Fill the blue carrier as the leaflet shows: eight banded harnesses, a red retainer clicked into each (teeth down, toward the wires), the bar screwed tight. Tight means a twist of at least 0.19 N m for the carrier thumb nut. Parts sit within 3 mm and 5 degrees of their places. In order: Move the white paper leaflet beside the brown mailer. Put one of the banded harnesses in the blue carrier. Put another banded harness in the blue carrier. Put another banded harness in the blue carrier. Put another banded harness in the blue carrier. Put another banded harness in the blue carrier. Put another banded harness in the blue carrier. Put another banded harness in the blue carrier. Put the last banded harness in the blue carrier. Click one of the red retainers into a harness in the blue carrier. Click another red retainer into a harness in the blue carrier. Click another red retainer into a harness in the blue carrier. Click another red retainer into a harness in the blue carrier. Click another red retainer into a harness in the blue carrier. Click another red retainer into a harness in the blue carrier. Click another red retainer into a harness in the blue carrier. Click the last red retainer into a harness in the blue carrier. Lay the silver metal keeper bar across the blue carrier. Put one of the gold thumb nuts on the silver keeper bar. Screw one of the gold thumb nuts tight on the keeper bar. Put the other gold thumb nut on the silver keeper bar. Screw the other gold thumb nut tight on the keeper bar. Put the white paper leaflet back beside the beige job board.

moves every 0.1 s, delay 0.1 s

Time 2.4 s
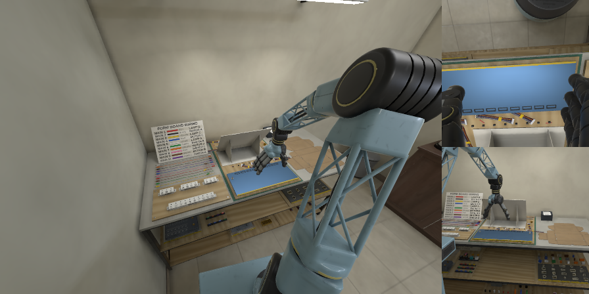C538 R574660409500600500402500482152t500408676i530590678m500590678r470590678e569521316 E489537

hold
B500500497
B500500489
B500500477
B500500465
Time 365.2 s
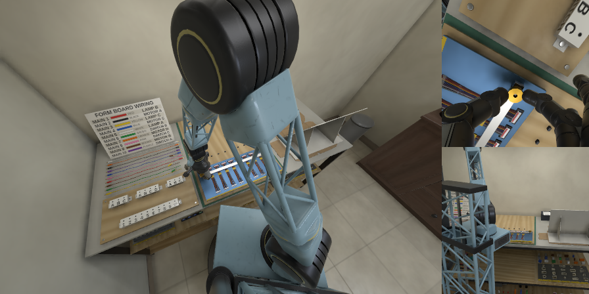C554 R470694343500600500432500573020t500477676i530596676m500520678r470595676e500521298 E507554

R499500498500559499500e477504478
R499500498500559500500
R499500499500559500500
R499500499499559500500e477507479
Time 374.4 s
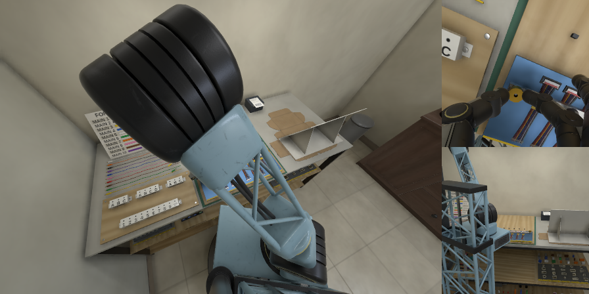C554 R470694343499600500581501559019t500479675i530594676m500521677r470596676e483526283 E507554

R500500499500555499500
R501500499500554500500
R500500499500552500500
R501500499500546500500e480513483
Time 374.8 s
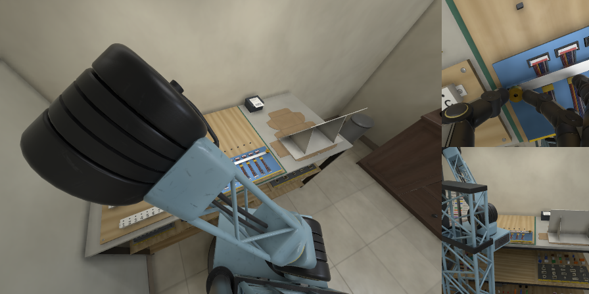C554 R470693343500600500599500486019t500479675i530594676m500521677r470596676e474530275 E507554

R501500499499538500500
R500500499500525499500
hold
R500500499500502500500
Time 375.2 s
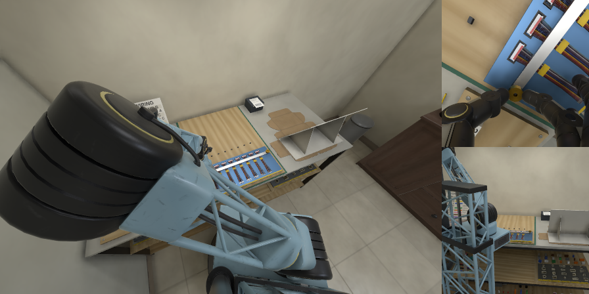C554 R470694343500600500577500437019t500478675i530594676m500520677r470596676e467535269 E507554

hold
hold
Rt500506498m500490497
Rt500502499m500497499
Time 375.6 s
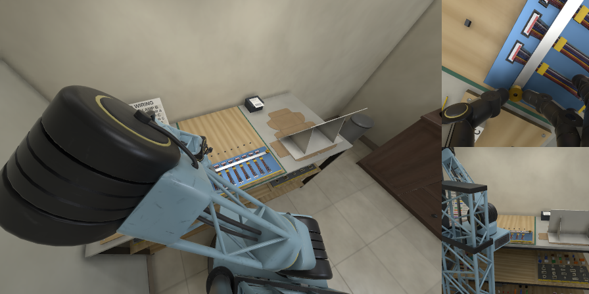C554 R470694343500600500576500435019t500478675i530594676m500520677r470596676e467535269 E507554

Rt500499500m500501500
hold
Rt500499500m500501500
Rt500499500m500501500
Rt500497500i500504498m500502500r500504498
hold
R501501500m500501500
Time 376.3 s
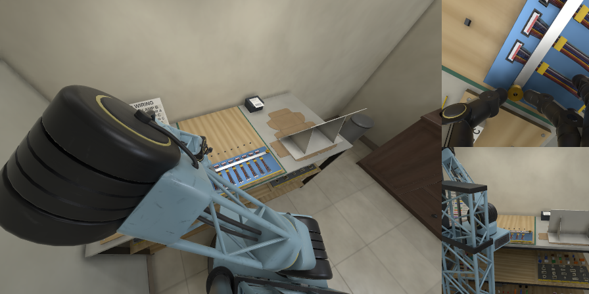C554 R470694343500600500576500435024t500476676i530595676m500523678r470596676e467535269 E507554

R501502500i500514493r500513492
R501503500t500499500i500518490m500501500r500516490
R500502500i500515491r500516489
Ri500513491r500513490
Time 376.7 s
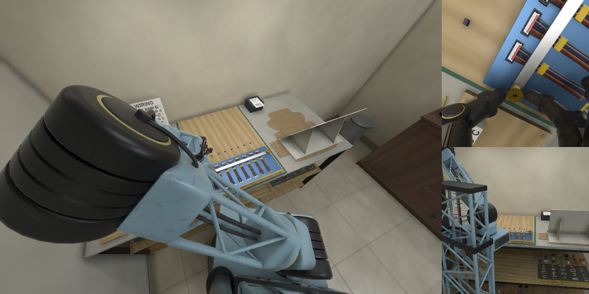C554 R470694343500600500576500435027t500474676i530609669m500524678r470609669e467535270 E507554

Ri500510492r500510492
Ri500508494
Rr500504497
Rt500503500m500497500
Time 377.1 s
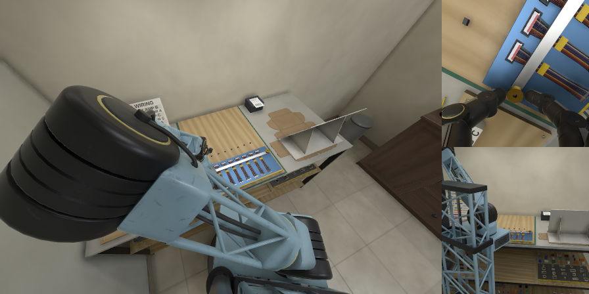C554 R470695343500600500576500435028t500473676i530622659m500525678r470622659e466535270 E507554

R500500501t500504500m500496500
R500500501500501500500t500504500
Rt500504500m500496500
Rt500499500m500500501
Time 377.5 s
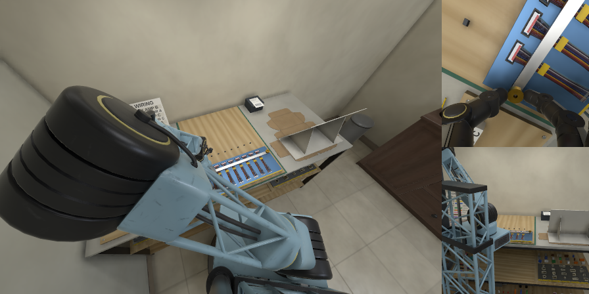C554 R470695343500600500576500435022t500476676i530625657m500522678r470624657e466536270 E507554

Rt500508497i500498502m500486495r500497503
R500500500500503500500t500517493i500494505m500473488r500493506
R500500500500508500500t500523490i500492507m500466482r500493506
R500500500500521500500i500492506m500467484r500492506
R500499500500536500500i500492506m500466484r500492506e485513486
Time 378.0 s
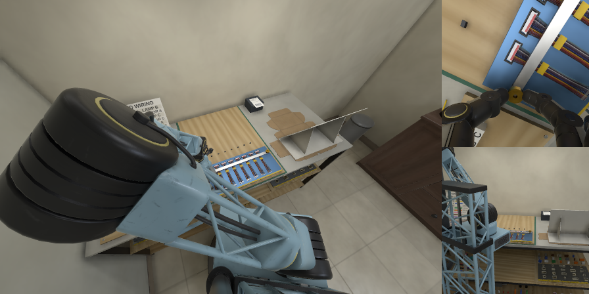C554 R470695343500600500573500431018t500478675i530619662m500520677r470619662e466536269 E507554

R500499500500539500500i500492506r500492506
R500500500500530500500i500492505r500492505
R501499500500517500500i500493505r500492505
Ri500495503r500492504
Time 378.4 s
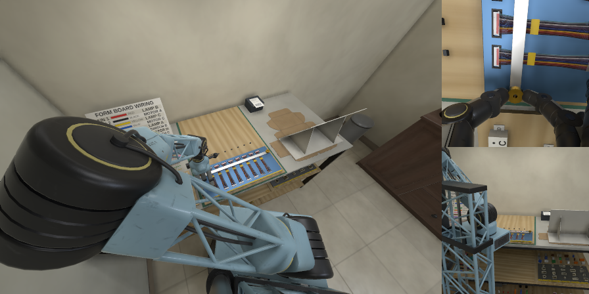C554 R470695343500600500535500406018t500478675i530610669m500520677r470609669e460541265 E507554

Ri500496502m500466483r500492504
Ri500499500r500493503
Ri500498501r500493503
Rt500517494i500497501m500474489r500497502
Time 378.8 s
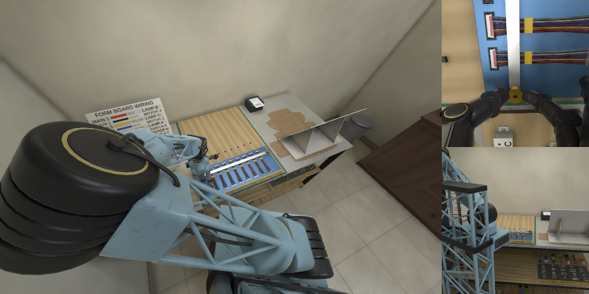C554 R470695343500600500530500405018t500478675i530604672m500520677r470599674e460541264 E507554

Rt500506498i500499501m500491497r500501500
Rt500499500i500501500m500500501r500504498
Rm500501500
hold
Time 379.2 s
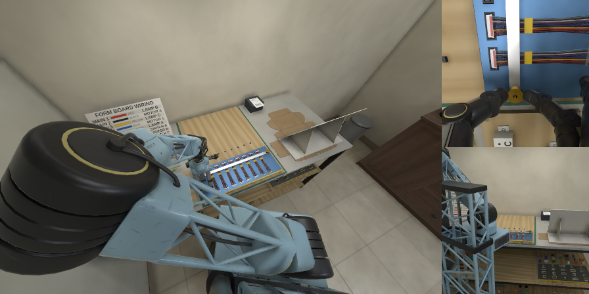C554 R470695343500600500530500405021t500477675i530604673m500521678r470599674e460541264 E507554

Rt500500499m500500499
Rt500498499m500502499
Rt500496499m500504499
Rt500496500
Ri500504497m500503500r500504498
Rt500499501i500510493m500502501r500513492
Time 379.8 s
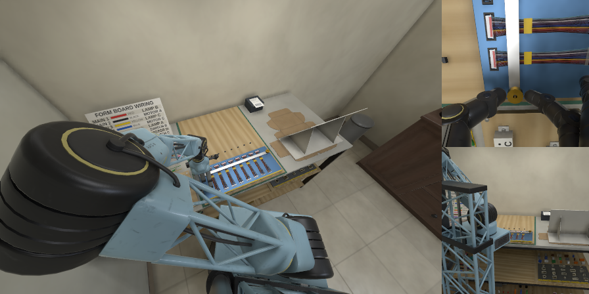C554 R470695343500600500529500404029t500473675i530604673m500525677r470600673e460541264 E507554

Rt500499501i500515489r500518488
Ri500513490r500517488
R500499500i500511491
R500498500i500507494r500507495
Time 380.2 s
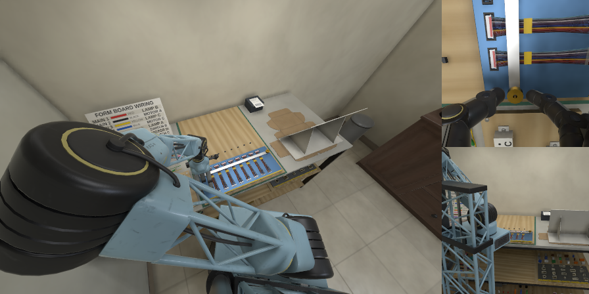C554 R470694343500600500529500404032t500471676i530617663m500527678r470617663e460541264 E507554

R500496500
R500493499i500502498
R500490499
R500489500
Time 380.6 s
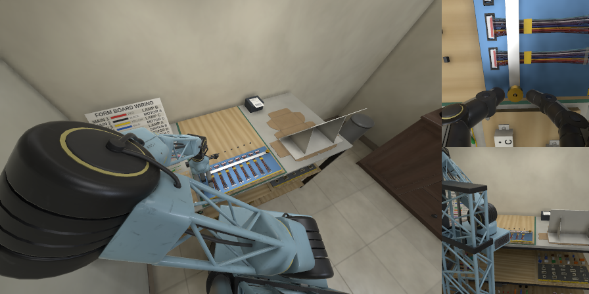C554 R470693343500600500529500404033t500471676i530624658m500527678r470624657e461540263 E507554

Ri500501500r500500499
hold
R501500500r500501499
hold
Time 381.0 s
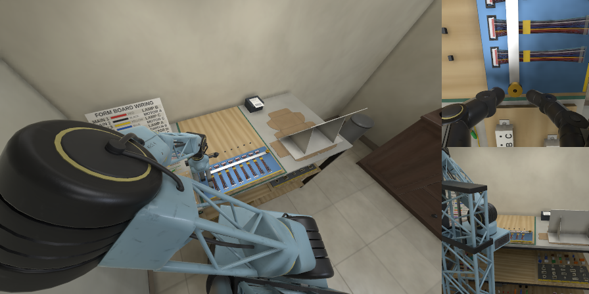C554 R470690343500600500529500404033t500471676i530625656m500527678r470623658e462539262 E507554

hold
R500500500t500496501i500498501m500503501r500498502
Rt500481506i500490508m500518505r500490508
Rt500458506i500480514m500537505r500479515
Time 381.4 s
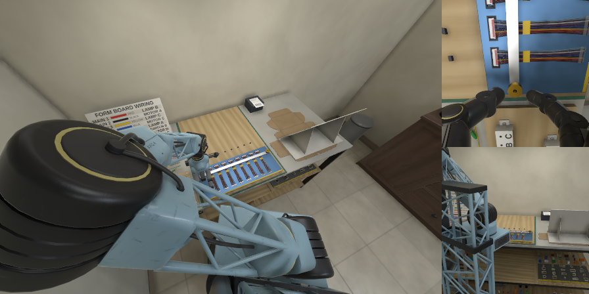C554 R470690343500600500529500404034t500471676i530624658m500528678r470625657e462539262 E507554

Rt500445500i500472517m500551500r500474517
Rt500455495i500476513m500540496r500476513
Rm500524495
Rt500487495i500494503m500513496
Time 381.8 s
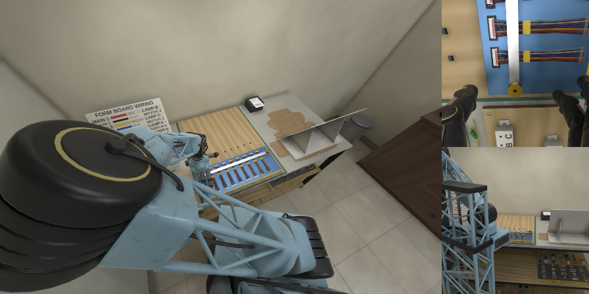C554 R470690343500600500529500404134t500420680i530597675m500578682r470598675e462539262 E507554

Rm500507498
hold
R504498501t500501499i500496500m500496499r500495500
R511496503501500501500t500506500i500492500m500492500r500492501
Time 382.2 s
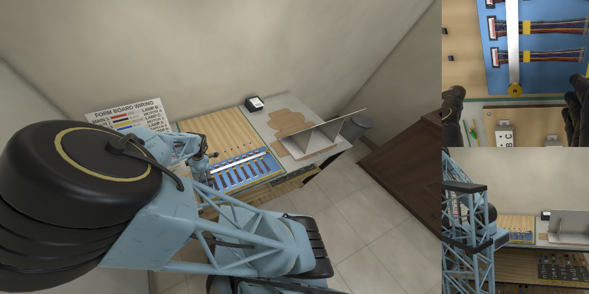C554 R470690343500600500529500404152t500409676i530591678m500590678r470591678e462539262 E507554

R523493507502500501500t500509500i500490500m500490500r500490500e510491506
R536490510502499501500t500510500i500490500m500490500r500490500e515488511
R546487513502499500500t500510500i500490500m500490500r500490500e520484516
R552485515502500500500t500508500i500490500m500490500r500490500e525481520
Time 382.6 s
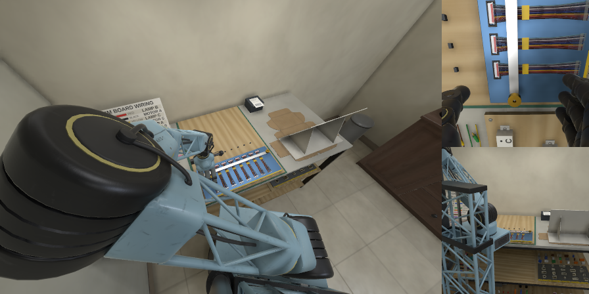C554 R478688345499600502530502405137t500418676i530579678m500578678r470579678e466535264 E507554

R555483517503500501500t500507500i500490500m500490500r500490500e527480521
R556483516503499501500t500506500i500490500m500489500r500489500
R557483517503499500500t500507500i500489500m500489500r500489500
R557484517503500500500t500508500i500489500m500489500r500489500
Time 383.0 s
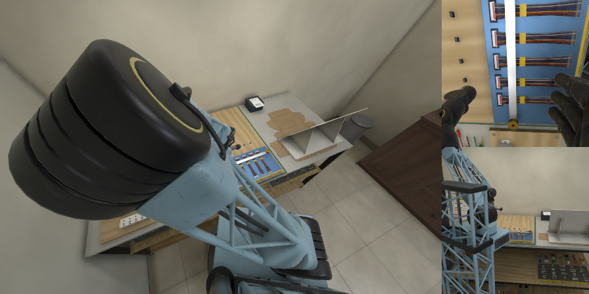C554 R500681351497600506531506405115t500427677i530566678m500565678r470566678e478527273 E507554

R556484517503500500500t500508499i500489500m500489500r500489500
R556484516503499500500t500509499i500489500m500489500r500489500
R556484517503499500500t500509500i500489500m500489500r500489500
R556484517503500500500t500510500i500489500m500489500r500489500
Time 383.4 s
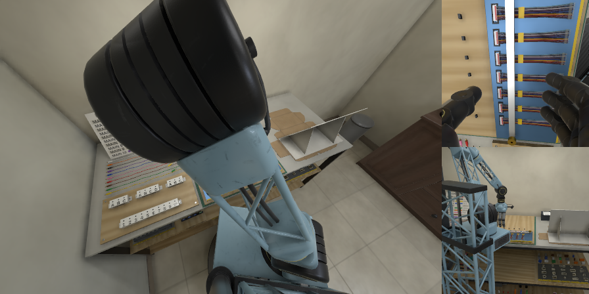C554 R522675358496599510532510406092t500436676i530553678m500551678r470552678e491520281 E507554

R556483517503500500500t500511500i500489500m500489500r500489500e528492517
R556483516503499500500t500510500i500488500m500489500r500488500e527493517
R556483517503499501500t500510500i500495500m500495500r500495500e528494518
R556484517503500501500t500510500i500495500m500495500r500495500
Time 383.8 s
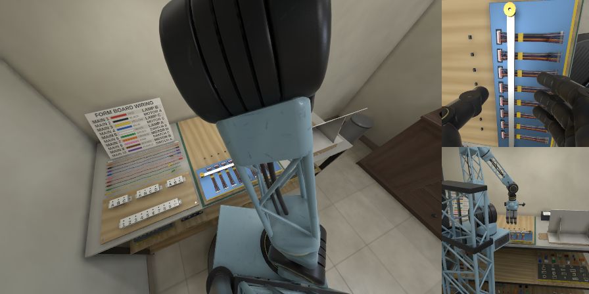C554 R545668364495599513533514407068t500447676i530539678m500538678r470539678e504516289 E507554

R556484517504500500500t500511500i500497500
R556484516504499500500t500512500
R556484517503499500500t500505499i500495499m500496499r500496499
R556484517503500501500t500501500i500499500m500500499r500499500
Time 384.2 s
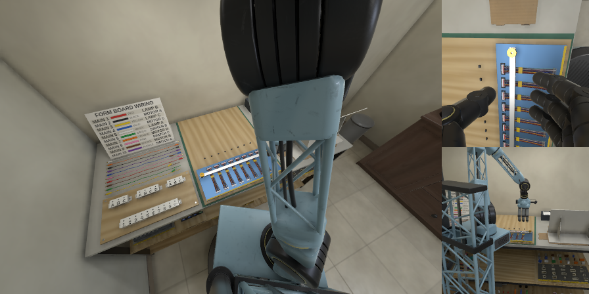C554 R568661371493598518533519408051t500459676i530534678m500534678r470534678e516514296 E507554

R556483517503500501500t500502500m500501500
R556483516504499501500t500505499i500499500m500499500r500498500e524505524
R557484517504499501500t500511498i500495499m500495500r500495499
R556484517t500502500i500501500m500501500r500501500
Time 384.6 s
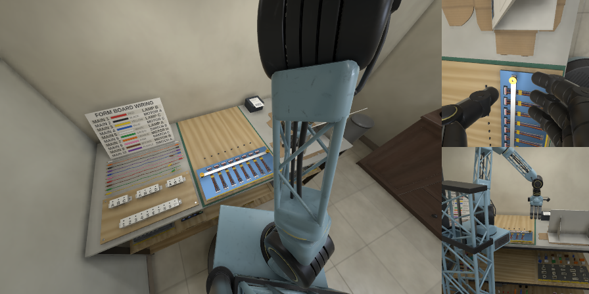C554 R590655378491597522534523409047t500463676i530533678m500533678r470533678e526515305 E507554

R556484517503500500500
R556484516504500500500
R556484516504499501500r500501500
R557483516503499501500e530513526
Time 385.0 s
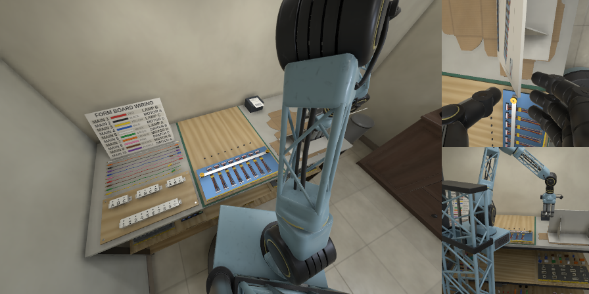C554 R613649384490596525534527410044t500466676i530533678m500533678r470533678e537519316 E507554

R556483517503499501500e531515526
R555484517504500501500e533516524
R556484516504500501500e536516522
R557484516503500501500e537517521
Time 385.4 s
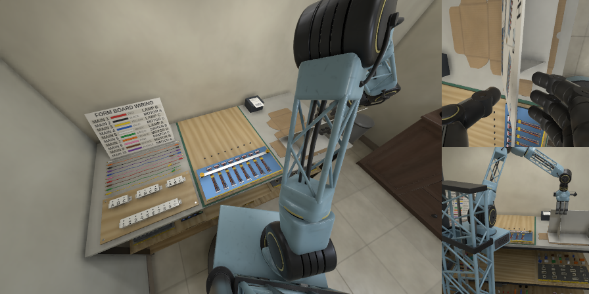C554 R635642391488595529535531412045t500465676i530533678m500534678r470533678e550524326 E507554

R554484516503499501500e538517519
R551485515503499500500e537517516
R543487512504500500500e532514512
R530491508503500500500
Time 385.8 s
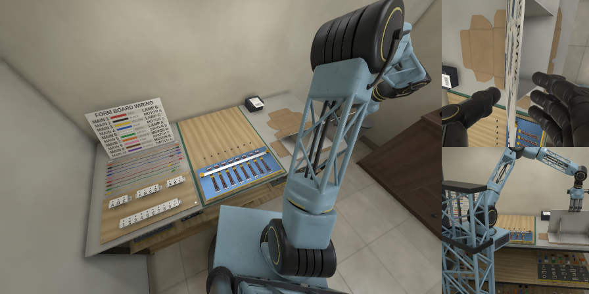C554 R657635397486594532536534413045t500465676i530533678m500534678r470533678e565532334 E507554

R517495505503500500500
hold
R502499501501500500500
hold
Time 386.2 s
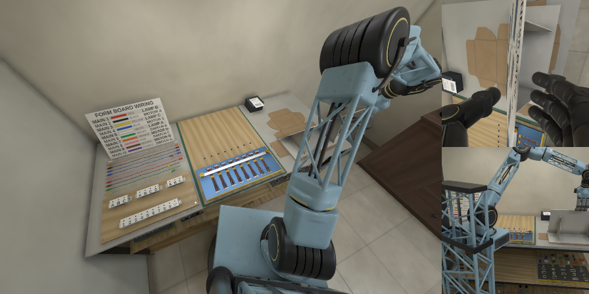C554 R666633399486593534536537414045t500465676i530533678m500534678r470533678e572535336 E507554

hold
R499506502t500501500i500498500m500499500r500498500
R497513505t500505500i500495500m500496500r500495500
R496524509i500495500
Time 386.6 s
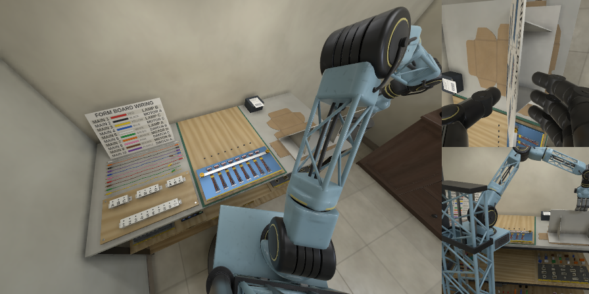C554 R666634400486593535536538415045t500465676i530533678m500534678r470533678e572535337 E507554

R495529510t500505500i500495500m500496500r500495500
R496527509t500505500i500495500m500496500r500495500
R496520507t500505500i500495500m500496500r500495500
R498510504t500504500i500495500m500496500r500495500
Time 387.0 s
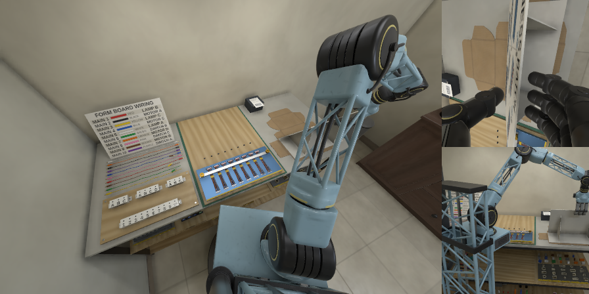C554 R664644403485593534536537415035t500471676i530527678m500529678r470527678e573539340 E507554

Rt500504500i500495500m500496500r500495500
Rt500504500i500495500m500496500r500495500
Rt500504500i500495500m500496500r500495500
Rt500504500i500495500m500496500r500495500
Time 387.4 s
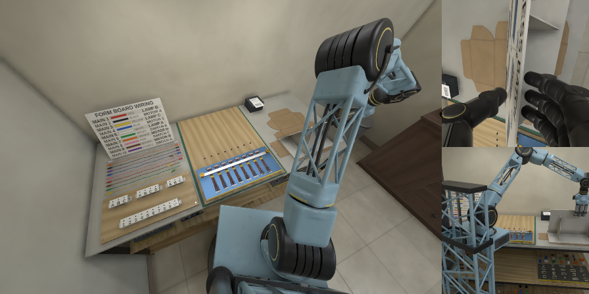C554 R663646405486593535536537414025t500476676i530521678m500524678r470521678e573540341 E507554

Rt500504500i500495500m500496500r500495500
Rt500504500i500495500m500496500r500495500
Rt500504500i500495500m500496500r500495500
Rt500504500i500495500m500496500r500495500
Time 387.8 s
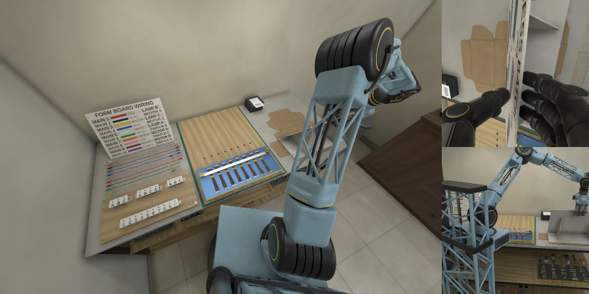C554 R663646405486593535536537414016t500480676i530515678m500519678r470515678e573540341 E507554

Rt500504500i500494500m500496500r500495500
Rt500504500i500494500m500496500r500495500
R500500500t500504500i500500499m500496500
Rt500501500m500496500
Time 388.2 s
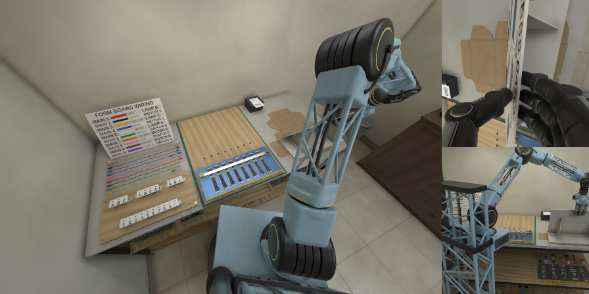C554 R663646404486593535536537414007t500485676i530510679m500515678r470509678e573540341 E507554

Rt500499500m500496500r500499499
Rm500496500
Rm500496500
Rt500509497i500496499m500497499r500495498
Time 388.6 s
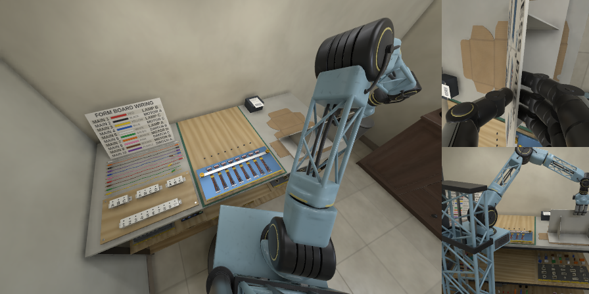C554 R663646404486593535536537415002t500485676i530511678m500510678r470509678e573540341 E507554

Rt500517492i500492497m500494496r500490496
Rt500523488i500489495m500490494r500487494
Rt500521489r500487494
Rt500520490
Ri500490496m500490496
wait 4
R500499499
hold
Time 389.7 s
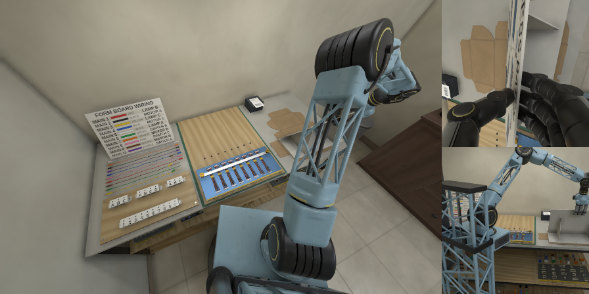C554 R663647404486593535536537415000t500488675i530509677m500508677r470507677e573540341 E507554

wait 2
R498496504499500500500
R496494509
R493490516497500499500e490506507
R491489522496500498500e487508510
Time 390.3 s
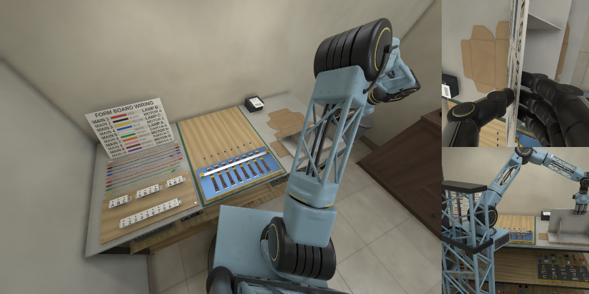C554 R663646406486593534536537414000t500488675i530509677m500508677r470507677e572540341 E507554

R488487528495500498500e486510512
R487487530495500498500
R488489530495500498500
R488490527495500498500
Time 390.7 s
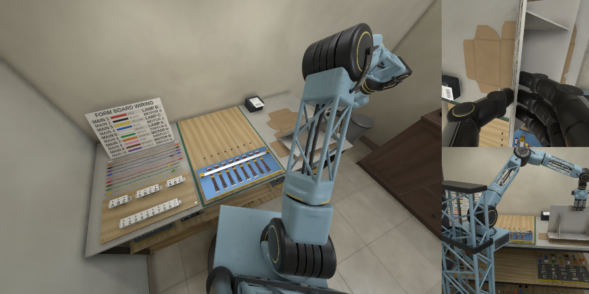C554 R659641416488595527537530412000t500488675i530509677m500508677r470507677e567544346 E507554

R492492518496500498500
R496492509
R500490500
R502486495
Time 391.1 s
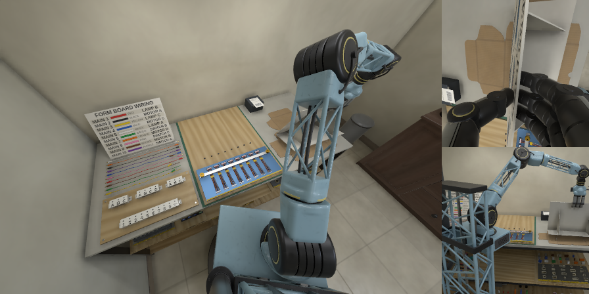C554 R655638424491597522537524410000t500488675i530509677m500508677r470507677e565547349 E507554

R501477495i500489495r500487494
R495470497
R477471500e481486490
R459479501
